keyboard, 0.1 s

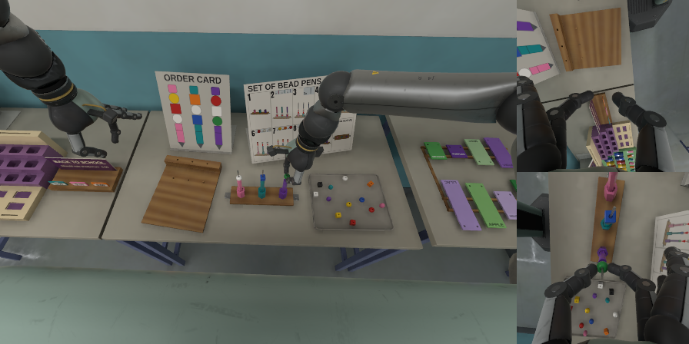R 93 601 354, -20 98 -2, -17 -2 98, 13, tips 0 -17 144, 23 90 138, 0 14 146, -23 91 138. L -362 430 336, 1 100 0, -33 0 -94, 27, tips 0 23 144, 23 -100 131, 0 -22 146, -23 -102 129. Base. Head 2 59. Camera 763, 0 86 52, 100 0 0

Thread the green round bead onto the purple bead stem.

R> f3 x13
